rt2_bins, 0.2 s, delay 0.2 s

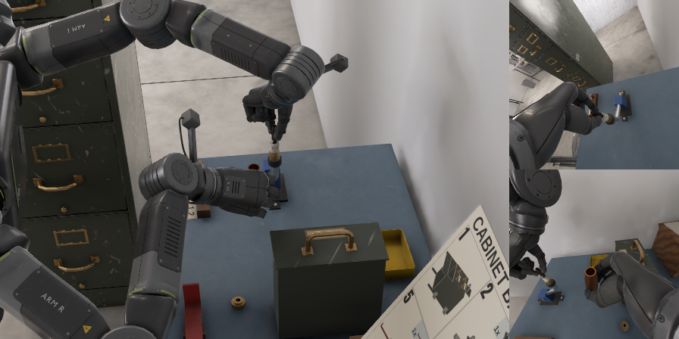R 495 -61 230, 23 68 -70, 95 -32 0, 20, tips 16 29 124, 21 64 125, 4 64 125, -12 59 122, -28 61 110. L 561 106 217, 0 0 -100, 39 -92 0, 1, tips 15 -36 124, 16 -58 125, 7 -45 63, -10 -42 56, -22 -42 51. Base. Camera 355 -1179 1185, 10 77 -63, 99 -15 -3

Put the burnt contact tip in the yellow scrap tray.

0 128 128 128 128 128 128 242 128 128 128 128 128 128 128 128 128 128 128 128 128 128 128 139 119 121 126 120 107 255 128 128 128 128 128 128 128 128 128 128 128 128 128 128 128 128 128 128
